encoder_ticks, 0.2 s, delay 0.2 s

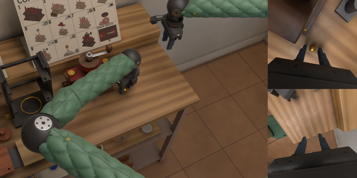R joints 124 19 -124 89 -56 71 148, 826 -4 982, 0 0 -100, 100 -4 0, 41. L joints 100 45 -108 106 93 -78 87, 761 197 802, 0 0 -100, 46 -89 0, 38. Torso joints 512. Camera -17 624 2065, 49 -30 -82, -36 -93 12
3455,2259,638,3065,1406,2860,3729,41,3186,2559,821,3259,3110,1165,3042,38,512

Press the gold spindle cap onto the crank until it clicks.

3455,2259,638,3065,1405,2859,3730,41,3186,2558,812,3258,3107,1175,3043,38,513
